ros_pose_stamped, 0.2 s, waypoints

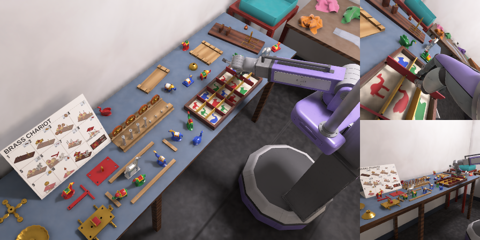R 541 162 66, 1 -3 -100, 30 -95 3, 0, tips 15 42 121, 23 55 121, 7 55 122, -8 29 71, -16 30 62. Base. Camera -293 1215 1405, 46 -35 -82, -55 -84 5
pose: {position: {x: 0.5412, y: 0.1620, z: 0.0659}, orientation: {x: 0.989, y: 0.150, z: 0.004, w: 0.016}}
gripper: {position: 0.0000}
thumb: {thumb_x: 0.0154, thumb_y: 0.0420, thumb_z: 0.1212}
index: {index_x: 0.0232, index_y: 0.0551, index_z: 0.1212}
middle: {middle_x: 0.0066, middle_y: 0.0545, middle_z: 0.1221}
ring: {ring_x: -0.0080, ring_y: 0.0286, ring_z: 0.0712}
little: {little_x: -0.0158, little_y: 0.0295, little_z: 0.0623}
base: {forward: 0.0000, left: 0.0000, turn_left: 0.000}

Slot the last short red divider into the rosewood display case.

pose: {position: {x: 0.5416, y: 0.1619, z: 0.0600}, orientation: {x: 0.989, y: 0.150, z: 0.004, w: 0.016}}
thumb: {thumb_x: 0.0181, thumb_y: 0.0602, thumb_z: 0.1121}
index: {index_x: 0.0216, index_y: 0.0471, index_z: 0.1184}
middle: {middle_x: 0.0056, middle_y: 0.0455, middle_z: 0.1175}
ring: {ring_x: -0.0081, ring_y: 0.0284, ring_z: 0.0691}
little: {little_x: -0.0151, little_y: 0.0299, little_z: 0.0641}
